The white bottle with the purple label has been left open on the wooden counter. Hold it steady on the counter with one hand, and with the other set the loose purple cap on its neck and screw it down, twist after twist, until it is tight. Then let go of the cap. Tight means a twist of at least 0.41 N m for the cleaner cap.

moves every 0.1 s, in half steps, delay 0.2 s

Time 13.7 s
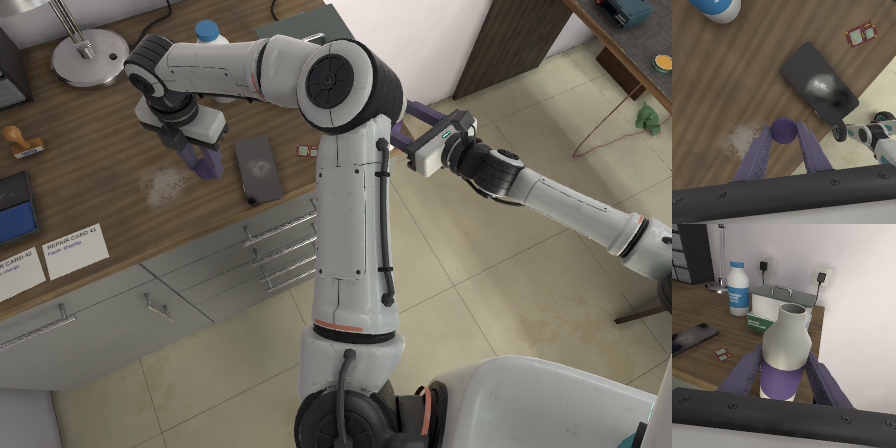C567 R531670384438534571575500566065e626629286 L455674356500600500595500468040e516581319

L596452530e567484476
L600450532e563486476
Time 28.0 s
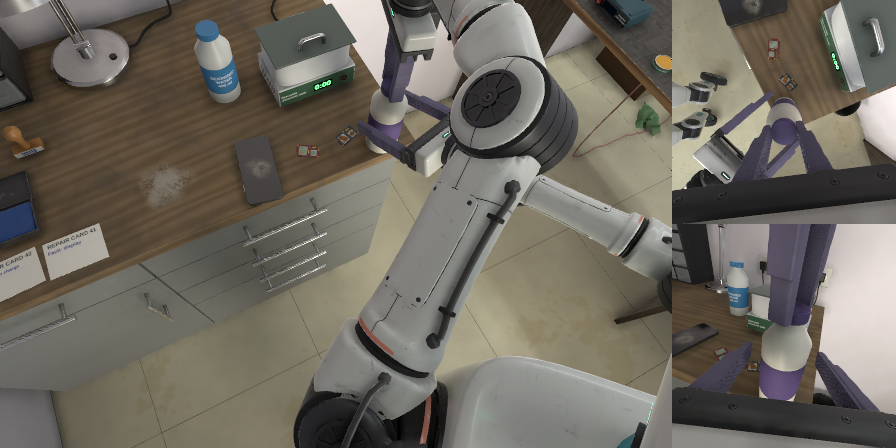C567 R531670384438535571575500566104e626629286 L533651381500600499482501598039e544575308

R525494472 L500496502
R535490457 L500490502
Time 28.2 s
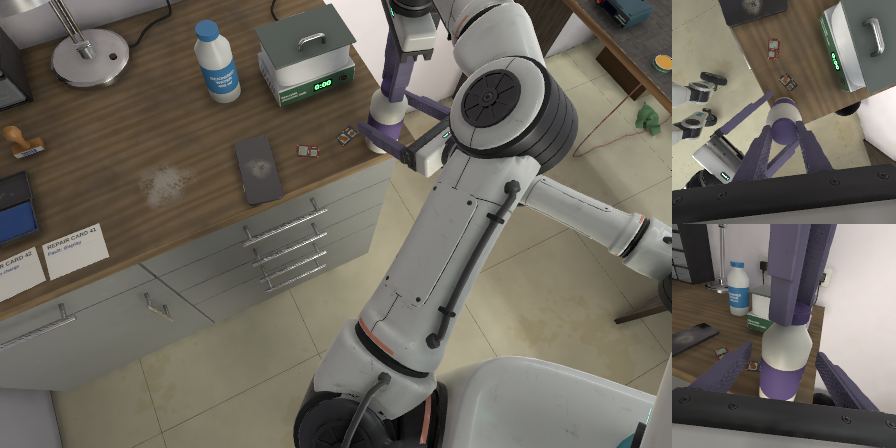C567 R532669383438535571575500566104e629630286 L533651381500600499482501598039e544575308

R549484445 L498478500
R557480434 L492468497
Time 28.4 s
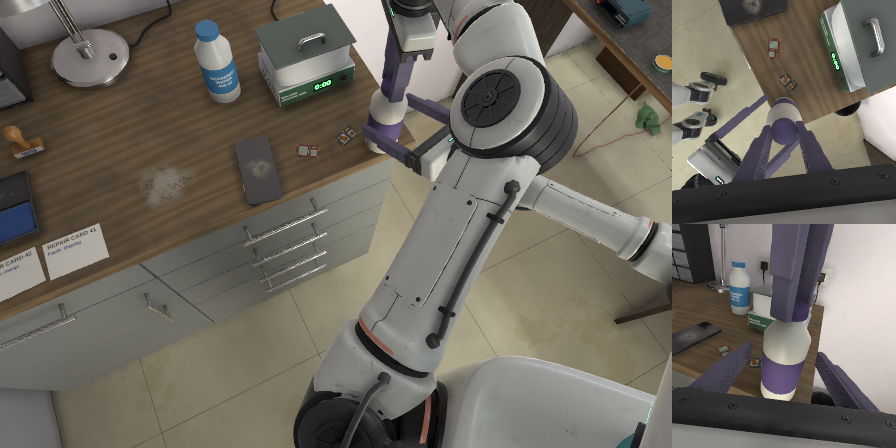C567 R535669379438535571575500566104e636632284 L533651381500600499482501598039e544575308

R558480432 L477468492e501490494
R553484436 L456472485
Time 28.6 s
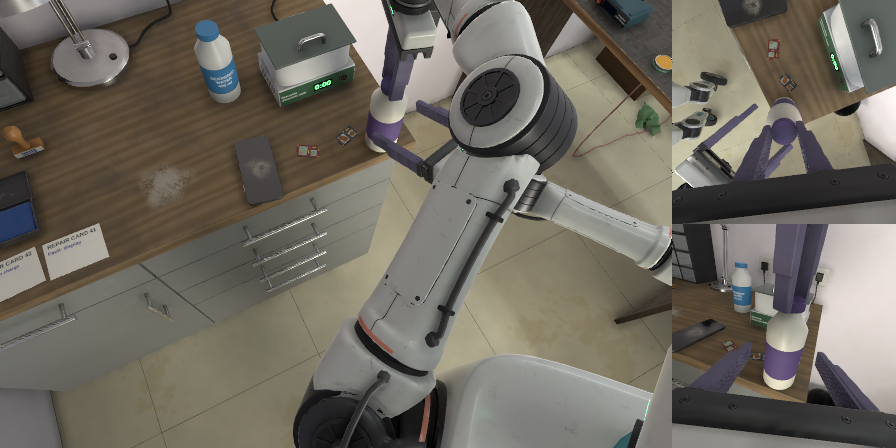C567 R543666371439535571575500566104e646633281 L532648381500600500482500598039e544574307

R545488445e562520465 L433480477
R538488455e548524467 L414488470
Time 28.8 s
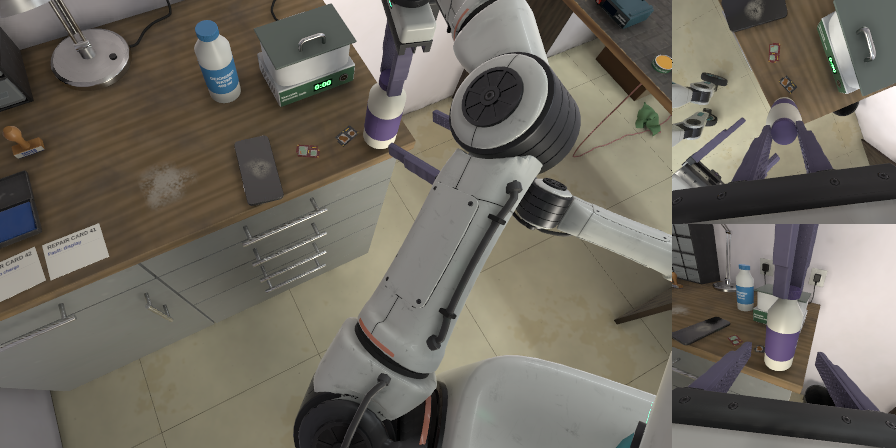C567 R548665365439535571576500566104e655634278 L529646380500600500482500598039e544572306

R525492468e534510477 L406494467
R516494478e523500485 L406496469500500502500
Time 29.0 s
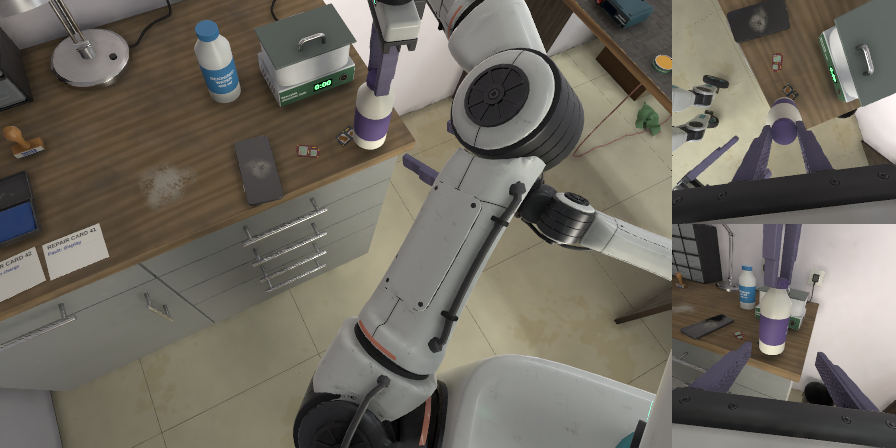C567 R553663360439535571575500566104e661637274 L521644377501600500482500598039e541569305

R508498489e511500494 L404498468
R503500496e504498499 L400498466
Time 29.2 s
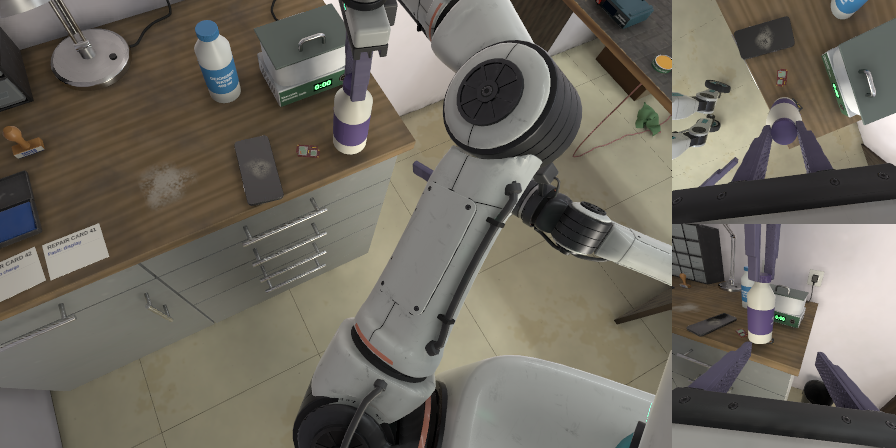C567 R555662356438535571575500566104e663637273 L511644373501600500482500598039e538566304

L398498465
L396496465
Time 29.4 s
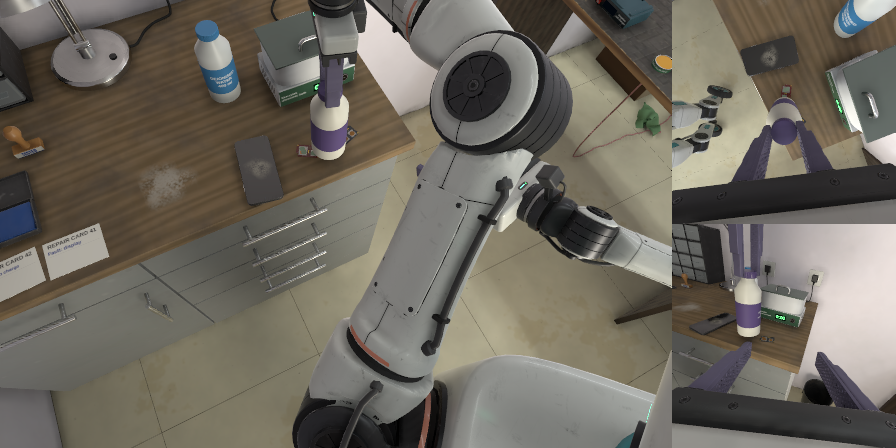C567 R556662356438535571575500566104e664637272 L497644369500600500482500598039e534564304

L398496465
L400496466
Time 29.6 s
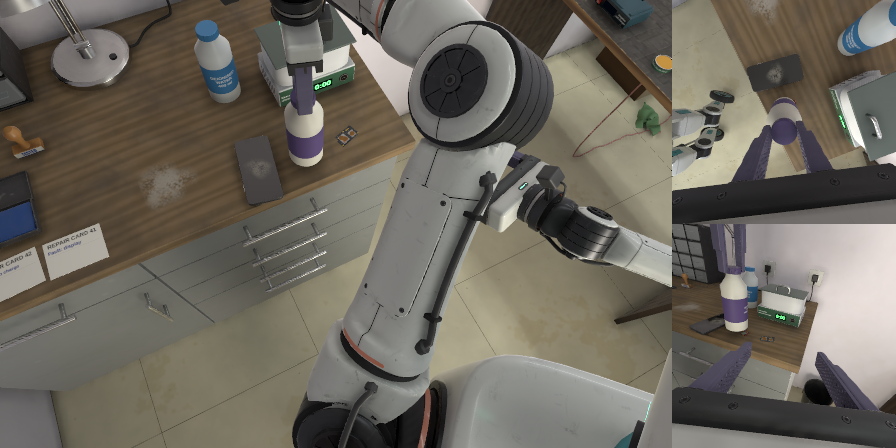C567 R556662356438535571575500566104e664637272 L486644365500600500482500598039e528562305

L404498466
L406498467
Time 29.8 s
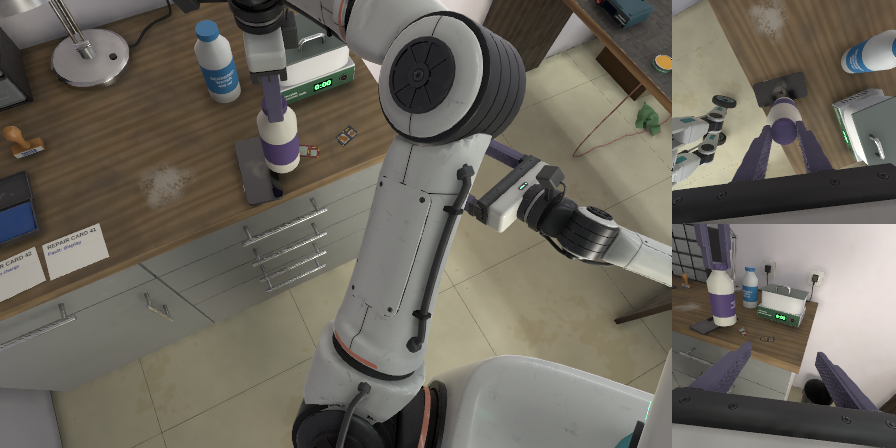C567 R556662356438535571575500566104e664637272 L474644361500600500482500598039e522561305

L404496468
L400496468
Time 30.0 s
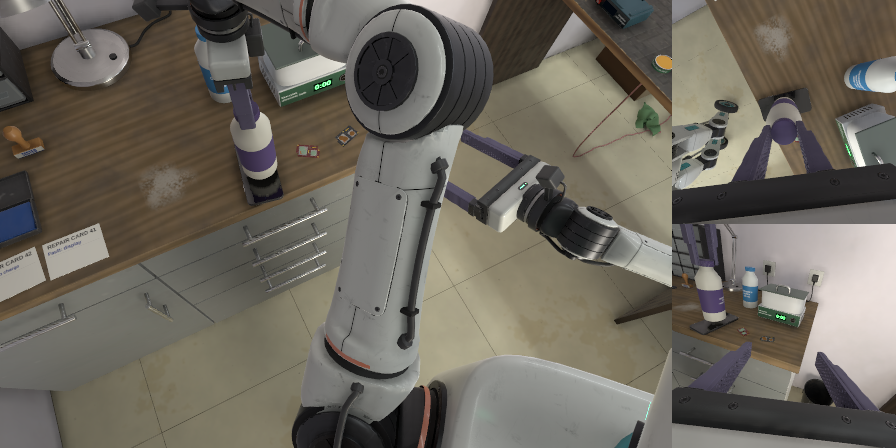C567 R556662356438535571575500566104e664637272 L466644358500600500482500598039e516560305

L400498466
L400498466
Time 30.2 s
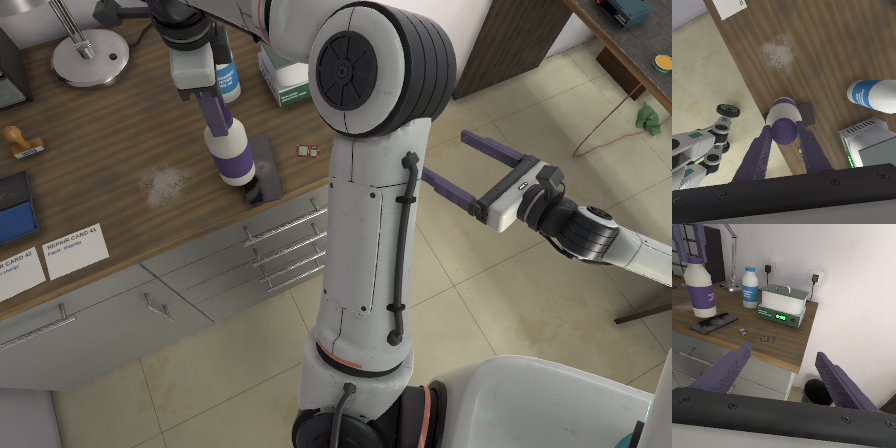C567 R556662356438535571575500566104e664637272 L455644355500600500482500598039e508560306

L404496468
L408498469e423506486
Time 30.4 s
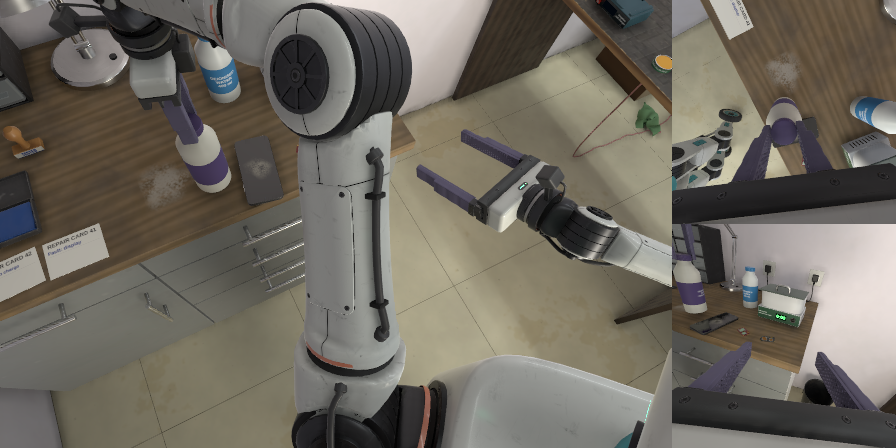C567 R556662356438535571575500566104e664637272 L444644351500600500482500598039e500560305

L419504473
L431510477
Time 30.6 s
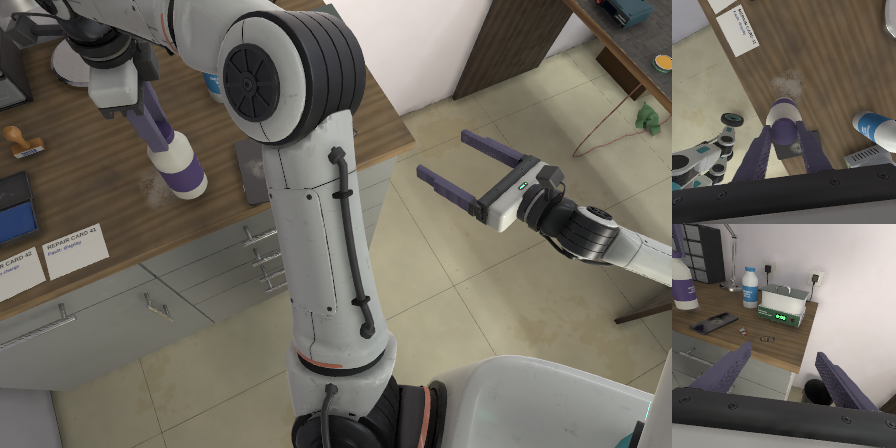C567 R556662356438535571575500566104e664637272 L434644347500600500482500598039e491561304

L452518484
L473524492
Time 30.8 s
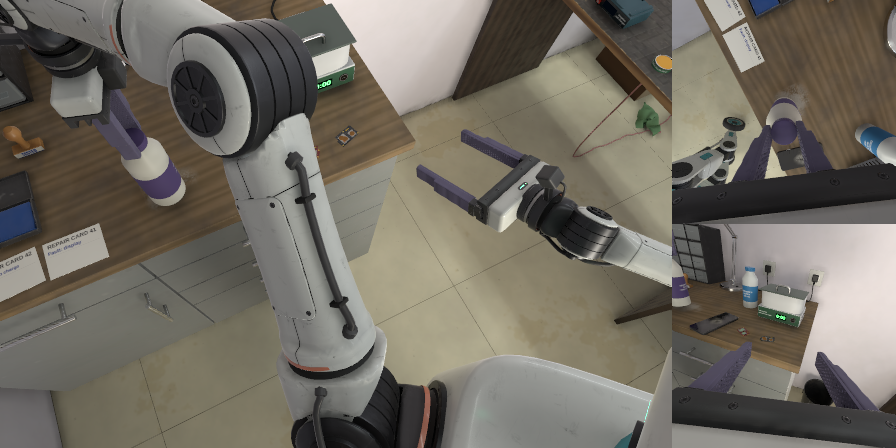C567 R556662355438535571575500566104e664637272 L425645344500600500482500598039e485563303

L490522496
L498516500
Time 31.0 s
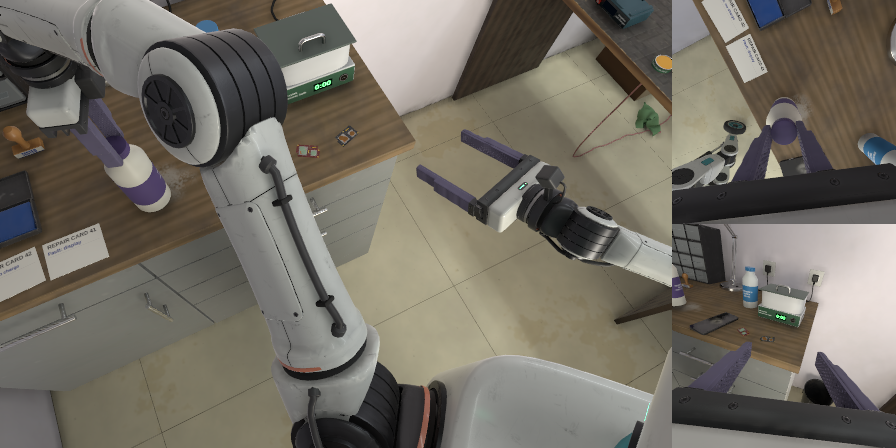C567 R556662356438535571575500566104e664637272 L420648342500600500482500598039e482565303

L502510498
L502504498
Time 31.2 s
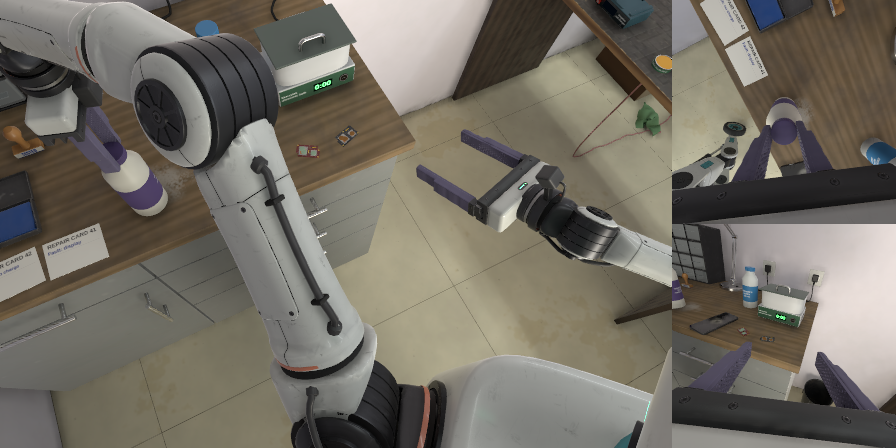C567 R556662356438535571575500566104e664637272 L419650342500600500482500598039e482566304

L500502498
L500502500
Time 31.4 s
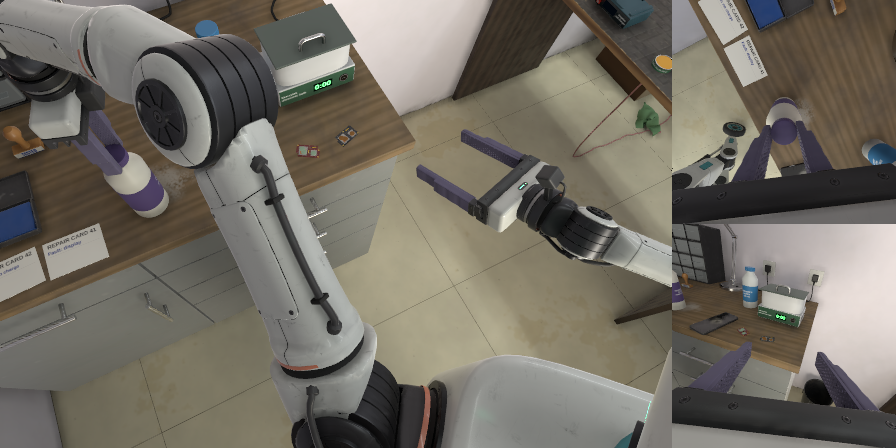C567 R556662356438535571575500566104e664637272 L419651342500600500482500598039e482566304

hold
hold
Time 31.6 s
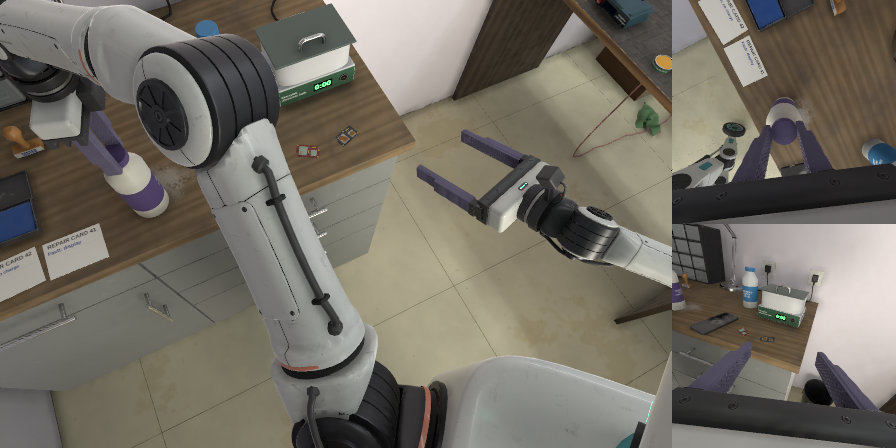C567 R556662356438535571575500566104e664637272 L419651342500600500482500598039e482566304

L500498500
hold
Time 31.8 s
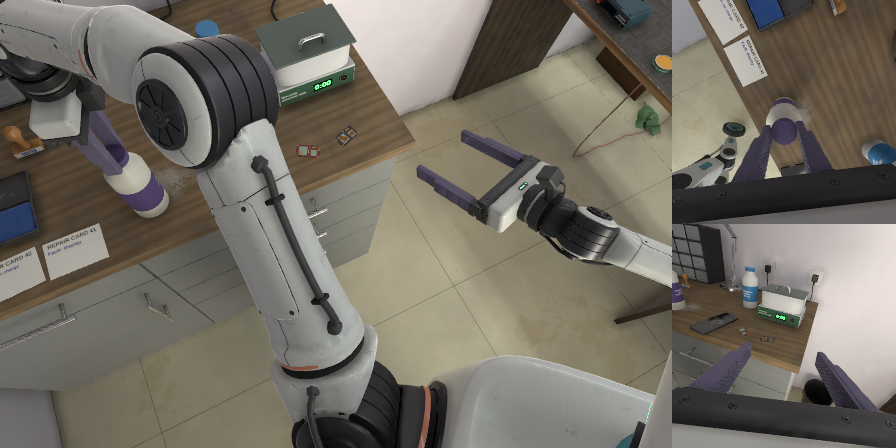C567 R556662356438535571575500566104e664637272 L419651342500600500482500598039e482566304

hold
hold
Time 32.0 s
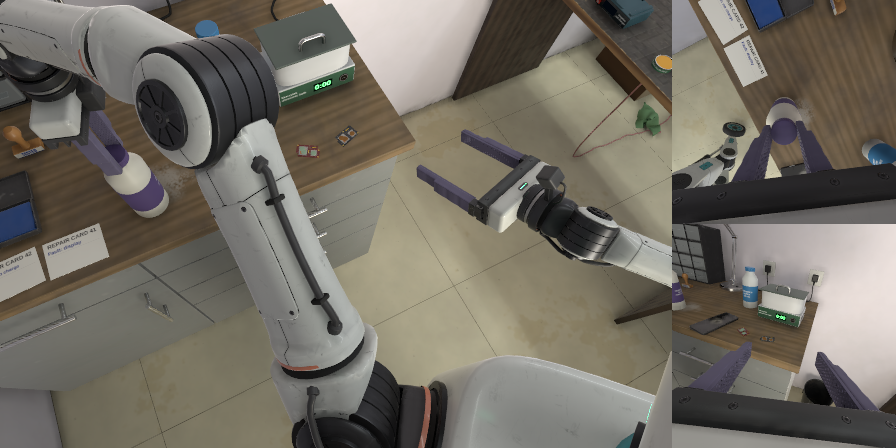C567 R556662356438535571575500566104e664637272 L419651342500600500482500598039e482566304

hold
hold
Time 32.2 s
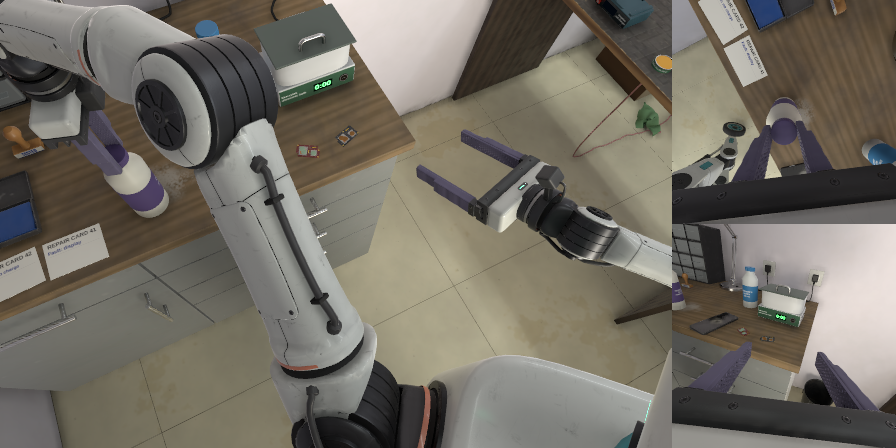C567 R556662356438535571575500566104e664637272 L419651342500600500482500598039e481566304

hold
hold
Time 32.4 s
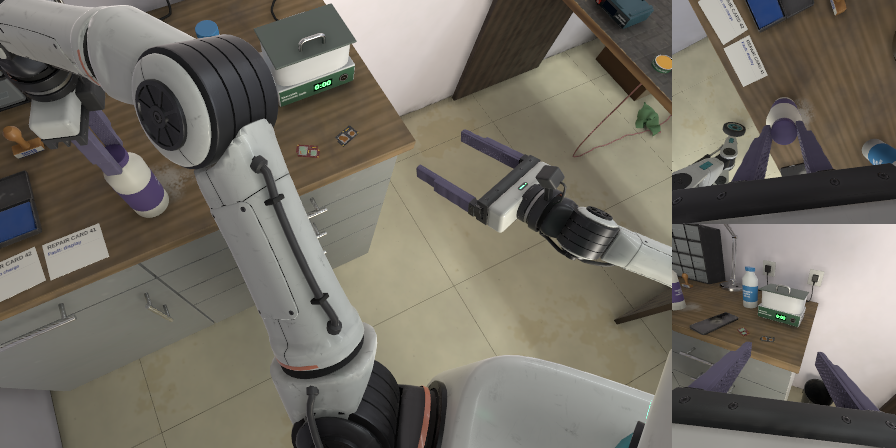C567 R556662356438535571575500566104e664637272 L419651342500600500482500598039e481566304

L500496500500500500526
L500500500
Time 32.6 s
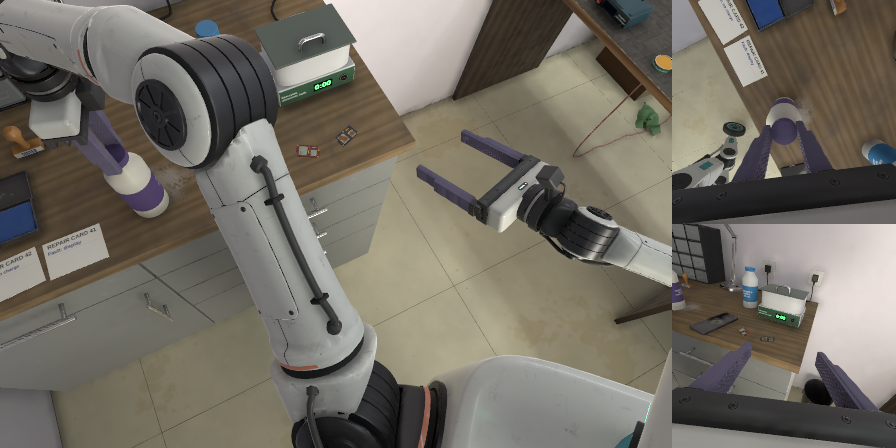C567 R556662356438535571575500566104e664637272 L419651342500600500482500598039e481566304

hold
hold
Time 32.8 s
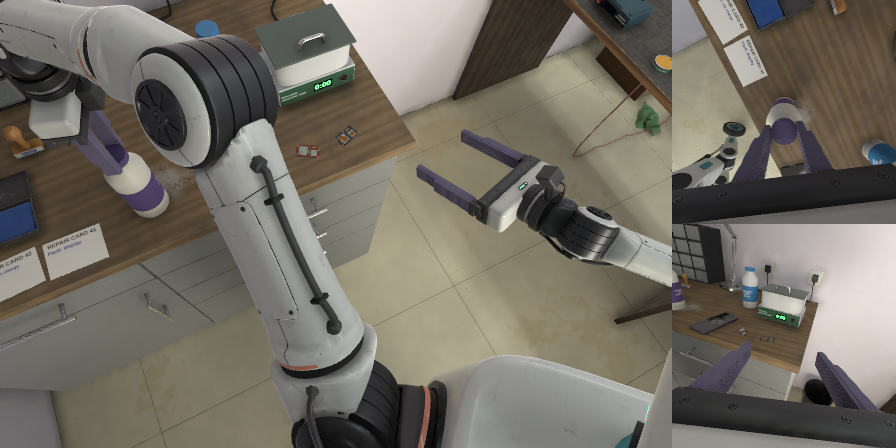C567 R556662356438535571575500566104e664637272 L419651342500600500482500598052e481566304

hold
L500498498
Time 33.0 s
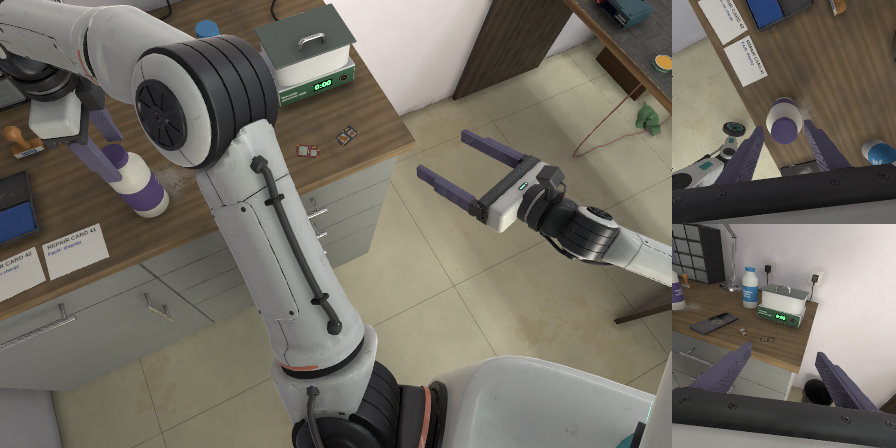C567 R556662356438535571575500566104e664637272 L419651342500600500482500598065e481566304

L503492496
L507480493
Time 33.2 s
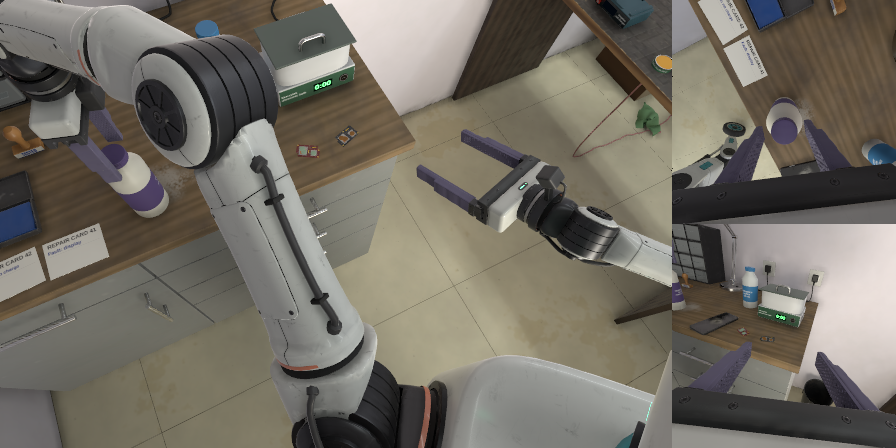C567 R556662356438535571575500566104e664637272 L419651342500600500482500598065e481566304

L514464486
L526448476
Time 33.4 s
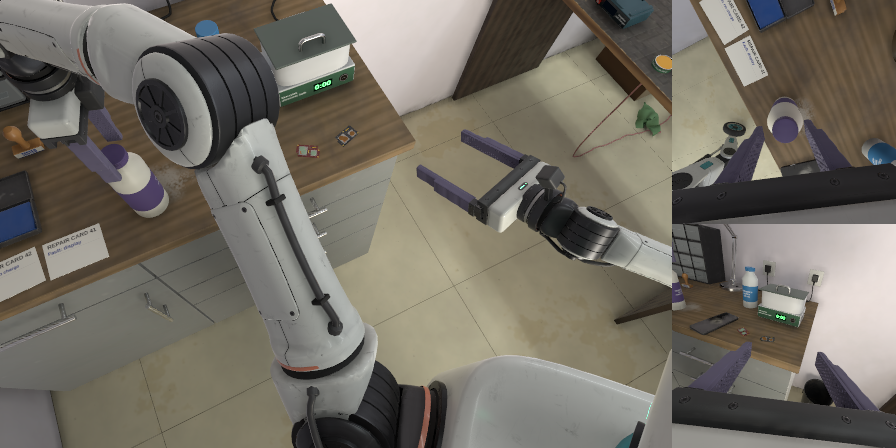C567 R556662356438535571575500566104e664637272 L420648341500600500482500598065e482565303

L537434461
L539434458
